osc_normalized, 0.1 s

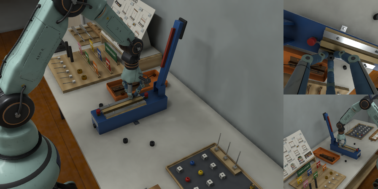R 453 90 102, 0 1 -100, -98 18 0, 17, tips 0 -16 147, 14 9 147, -14 8 147. Base. Camera 13 -769 863, 39 68 -62, 87 -49 0

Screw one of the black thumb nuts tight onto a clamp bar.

[0.000, 0.000, 0.000, 0.000, 0.000, 0.000, 1.00, 0.000, 0.045, -0.024, -0.052, -0.030, -0.037, 0.050, -0.034, -0.037, 0.000, 0.000, 0.000]
